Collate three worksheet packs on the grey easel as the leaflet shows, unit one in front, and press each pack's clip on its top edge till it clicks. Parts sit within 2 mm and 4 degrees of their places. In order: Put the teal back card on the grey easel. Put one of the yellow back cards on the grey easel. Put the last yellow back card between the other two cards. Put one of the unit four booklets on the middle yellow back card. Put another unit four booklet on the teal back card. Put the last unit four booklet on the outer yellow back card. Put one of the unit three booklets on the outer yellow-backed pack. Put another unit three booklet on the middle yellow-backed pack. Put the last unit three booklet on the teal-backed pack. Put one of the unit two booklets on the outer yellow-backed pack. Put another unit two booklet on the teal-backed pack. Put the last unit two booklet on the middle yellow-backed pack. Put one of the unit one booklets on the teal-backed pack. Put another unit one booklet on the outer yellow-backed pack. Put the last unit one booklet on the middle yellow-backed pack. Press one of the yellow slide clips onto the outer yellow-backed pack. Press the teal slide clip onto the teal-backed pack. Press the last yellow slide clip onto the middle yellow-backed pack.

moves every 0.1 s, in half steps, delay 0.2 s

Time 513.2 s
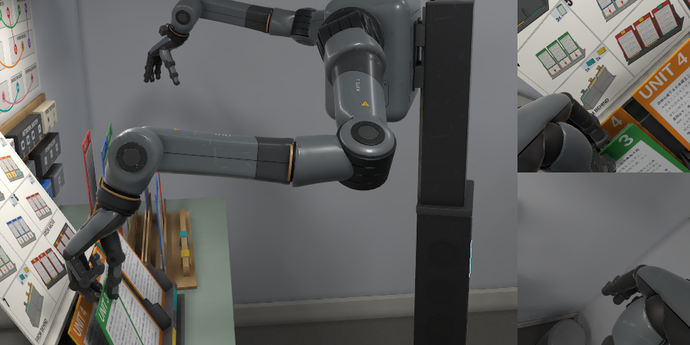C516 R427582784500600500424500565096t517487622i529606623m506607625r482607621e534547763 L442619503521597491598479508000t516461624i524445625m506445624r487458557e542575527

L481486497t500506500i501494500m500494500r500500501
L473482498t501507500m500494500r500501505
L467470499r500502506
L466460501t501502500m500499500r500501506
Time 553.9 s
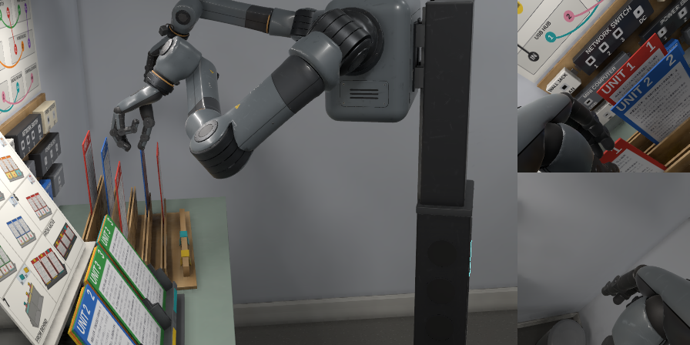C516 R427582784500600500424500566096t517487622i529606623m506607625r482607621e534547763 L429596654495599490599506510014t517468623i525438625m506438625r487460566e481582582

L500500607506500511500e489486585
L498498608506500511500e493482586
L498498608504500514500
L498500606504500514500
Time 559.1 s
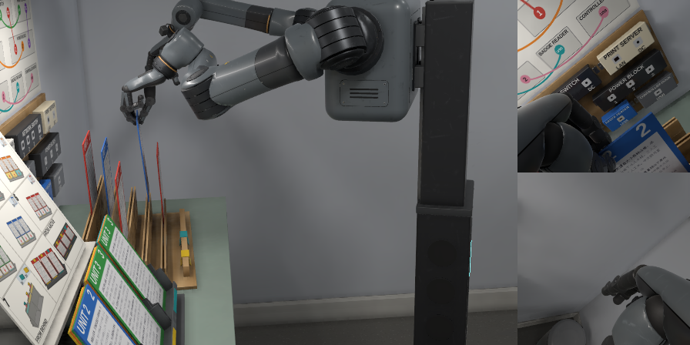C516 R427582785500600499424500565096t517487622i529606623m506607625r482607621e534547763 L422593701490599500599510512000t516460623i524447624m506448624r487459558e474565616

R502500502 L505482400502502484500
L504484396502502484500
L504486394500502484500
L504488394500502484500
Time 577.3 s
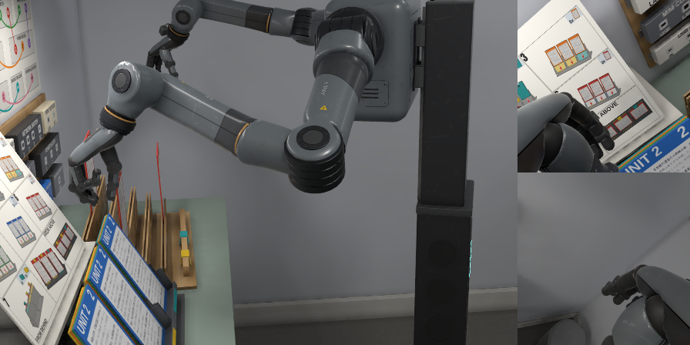C516 R427582784500600500424500566096t517487622i529606623m506607625r482607621e534547763 L426600576510599503599490509014t517469623i525438625m506438624r487460567e519578533

L499484609499500508500
L500486607499500508500
L501488609500500510500
L503490609500500510500
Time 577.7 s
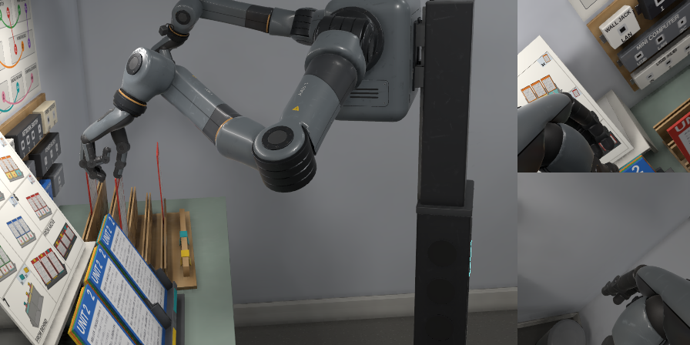C516 R427582784500600500424500565096t517487622i529606623m506607625r482607621e534547763 L426597600504600501599496510014t517469623i525438625m506438624r487460567e506579541

L505494609501500508500
L507496608499498508500
L509500608499498508500e447508573
L511502610499500508500e453504574
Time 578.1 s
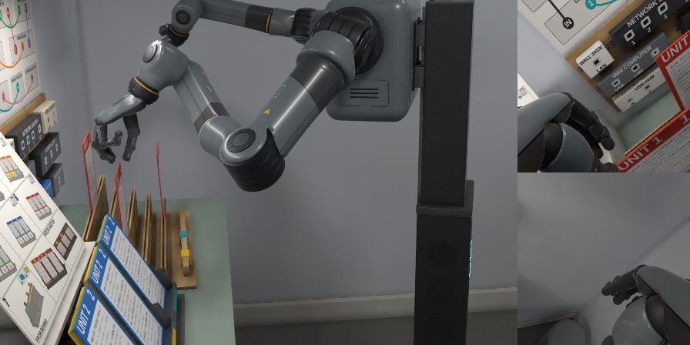C516 R427582784500600500424500565096t517487622i529606623m506607625r482607621e534547763 L426595624497600501599503511014t517469623i525438625m506438624r487460567e493583556

L513504609499500508500e460506581
L517506607499500508500e468506584
L518510606499500508500e475504585
L519510608499500508500e479500588
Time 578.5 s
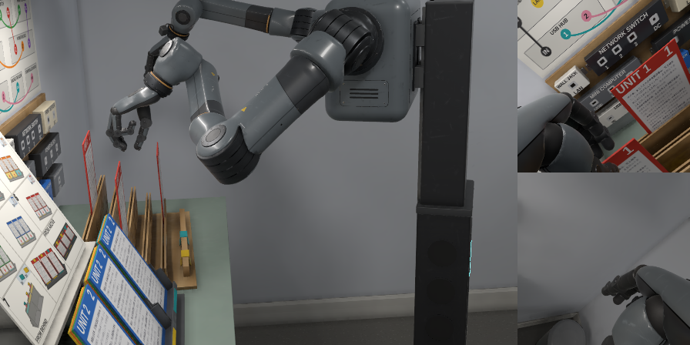C516 R427582784500600500424500566096t517487622i529606623m506607625r482607621e534547763 L428595648491600499599509512014t517469623i525438625m506438624r487460567e484584574

L517510609500500510500e484496590
L517512607500498510500e490494591
L518512606501498508500e494490592
L518510606501500508500
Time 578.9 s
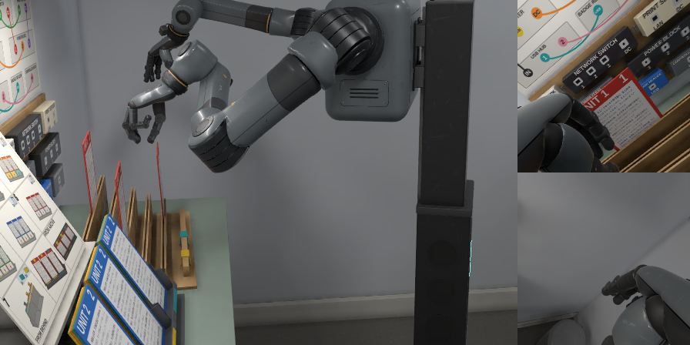C516 R427582784500600500424500566096t517487622i529606623m506607625r482607621e534547763 L432597670485599498598515512014t517469623i525438625m506438624r487460567e481583589

L517510607499500508500
L514512605499500508500
L505520596501500508500
L494528582501500506500e517474570
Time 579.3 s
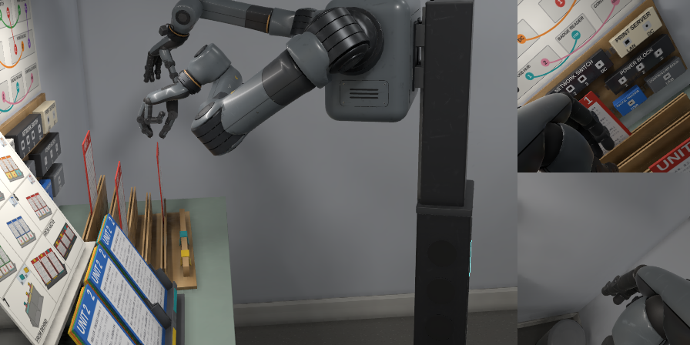C516 R427582784500600500424500566096t517487622i529606623m506607625r482607621e534547763 L435600694479598497597521513014t517469623i525438625m506438624r487460567e481580610

L485532559e512476553
L478532538e507478535
L481526521e501482518
L487516510502500502500e497488507
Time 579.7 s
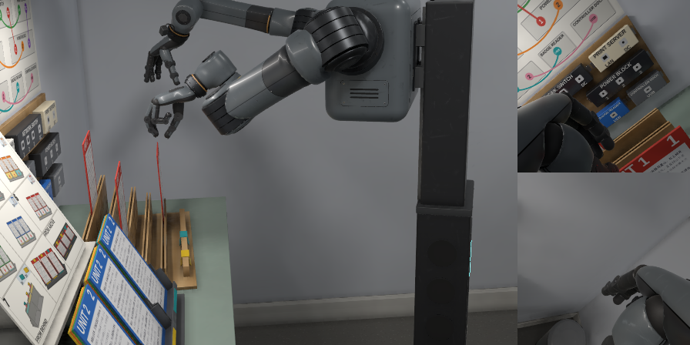C516 R427582785500600500424500566096t517487622i529606623m506607625r482607621e534547763 L434607713475597496596525514014t517469623i525438625m506438624r487460567e485573629

L492508503e498494500
hold
L500500498
hold
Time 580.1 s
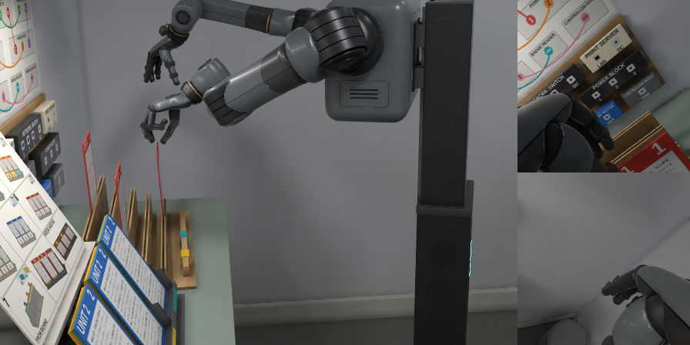C516 R427582784500600500424500565096t517487622i529606623m506607625r482607621e534547763 L432610716474597496596526514014t517469623i525438625m506438624r487460567e485571631

hold
L502508500
L504518499500500498500e498498498
L504530499e495494495
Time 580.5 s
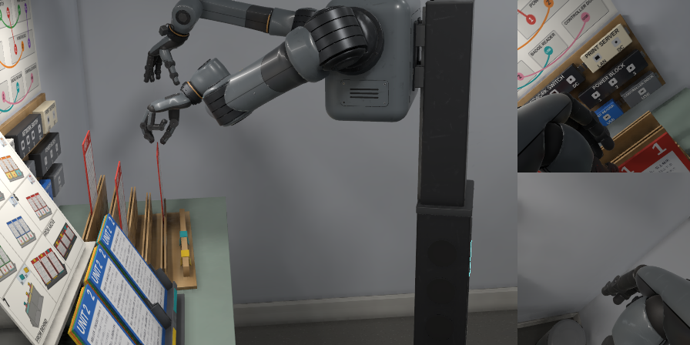C516 R427582784500600499424500565096t517487622i529606623m506607625r482607621e534547763 L432610715475597496596526514014t517469623i525438625m506438624r487460567e485572630

L502538498e499500496
L502532498e502504498
L502522500e502500498
L502510500
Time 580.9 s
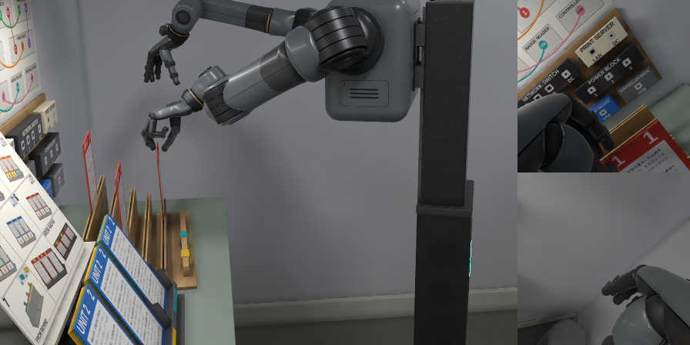C516 R427582784500600499424500565096t517487622i529606623m506607625r482607621e534547763 L433617715475597496596525514014t517469623i525438625m506438624r487460567e485572630

L502502500502500500500
hold
hold
Lt500498500i500503500m500502500
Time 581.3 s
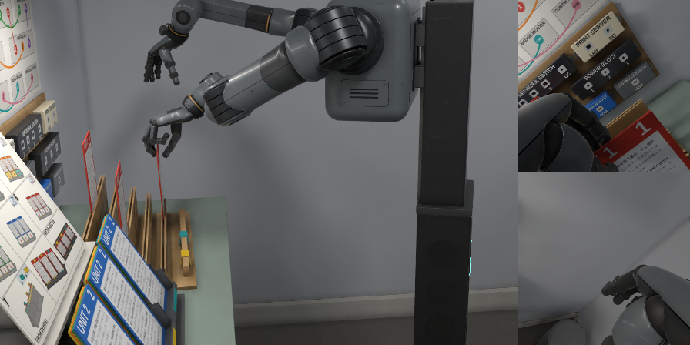C516 R427582784500600499424500565096t517487622i529606623m506607625r482607621e534547763 L433619715475597497596525514014t517469623i525438625m506438624r487460567e485572630

Lt500495500i499505500m500505500
Li499506500
Lt500496500i499506500m500505500
Lt500496500i499506500m500505500
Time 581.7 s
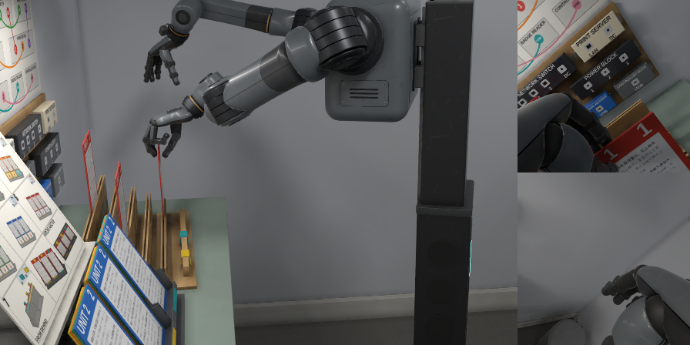C516 R427582784500600499424500565096t517487622i529606623m506607625r482607621e534547763 L433619715475597497596525514008t517466623i525441625m506441624r487460567e485572630

Lt500496500m500505500
Lt501500500i500502499m500501500
Lt502487495i499507497m500505497r500500499
L500500500t503474488i499513494m500511493r500500497
